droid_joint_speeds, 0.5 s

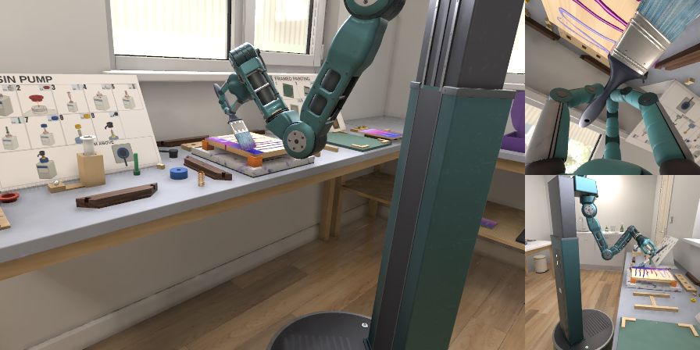R joints 32 16 125 -52 -98 -88, 415 -346 937, 49 -55 -68, 71 70 -6, 7, tips 0 -24 151, 5 3 148, -5 3 149. Torso joints 590. Base. Camera 291 794 1086, 0 -95 -31, -100 -1 5

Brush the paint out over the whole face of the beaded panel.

[0.14, -0.03, 0.06, 0.10, 0.03, -0.10, 0.84, 0.000, 0.000, 0.000, 0.000, 0.000, 0.000, 0.000, 0.000, 0.000, 0.000, 0.000, 0.000, 0.000]
